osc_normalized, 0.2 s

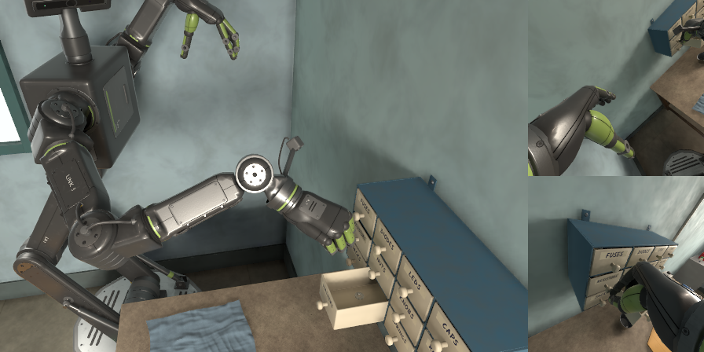R 646 -429 345, 43 16 -89, 76 -59 26, 0, tips 15 40 124, 17 51 125, 6 44 68, -10 41 61, -22 40 55. L 356 -54 588, 0 0 -100, -100 0 0, 96, tips 15 12 123, 21 -106 124, 4 -106 125, -13 -107 122, -28 -104 102. Camera 505 -990 866, -2 83 -55, 100 2 0

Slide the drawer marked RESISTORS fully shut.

[0.006, 0.001, -0.001, 0.000, 0.000, 0.000, 1.00, -0.001, -0.008, -0.002, -0.004, 0.008, 0.000, 0.000, 0.000, 0.000, 0.000, 0.000, 0.000, 0.000, 0.000, 0.000, 0.000, -0.001, 0.000, 0.000, 0.000, 0.000, -1.00, 0.000, 0.000, 0.000, 0.000, 0.000, 0.000, 0.000, 0.000, 0.000, 0.000, 0.000, 0.000, 0.000, 0.000, 0.000]
